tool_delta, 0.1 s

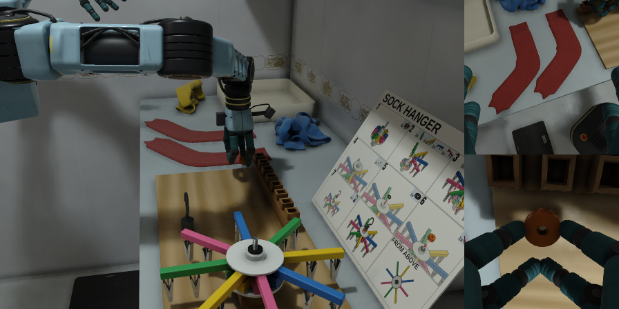R 14 471 1024, 1 100 0, 24 0 -97, 25, tips 19 -20 131, 19 22 131, -19 4 128, -19 -7 128. L -330 135 1271, 68 73 -3, -14 9 -99, 112, tips 19 66 131, 19 -66 131, -19 -66 131, -19 66 131. Base. Camera 1339, 0 41 91, 100 0 0

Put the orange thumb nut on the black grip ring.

R491533472500499487485t500512496i500480493m500489494r500511495 L500500500500500500500 B500500500
